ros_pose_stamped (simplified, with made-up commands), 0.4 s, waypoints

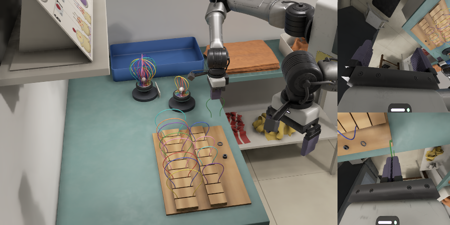R 303 -388 981, 0 0 -100, -48 -88 0, 2. L 620 213 1328, 0 0 -100, 0 -100 0, 94. Base. Camera 1278 666 1976, -46 -65 -60, -80 59 -3
right_pose: {position: {x: 0.3027, y: -0.3884, z: 0.9807}, orientation: {x: -0.969, y: 0.245, z: -0.001, w: 0.000}}
right_gripper: {position: 0.0015}
left_pose: {position: {x: 0.6198, y: 0.2128, z: 1.3275}, orientation: {x: 1.000, y: 0.000, z: 0.000, w: 0.000}}
left_gripper: {position: 0.0940}
base: {forward: 0.0000, left: 0.0000, turn_left: 0.000}

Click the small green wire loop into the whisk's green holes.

right_pose: {position: {x: 0.3046, y: -0.4260, z: 1.0672}, orientation: {x: -0.961, y: 0.278, z: 0.002, w: 0.000}}
right_gripper: {position: 0.0003}
left_pose: {position: {x: 0.6198, y: 0.2125, z: 1.3275}, orientation: {x: 1.000, y: 0.000, z: 0.000, w: 0.000}}
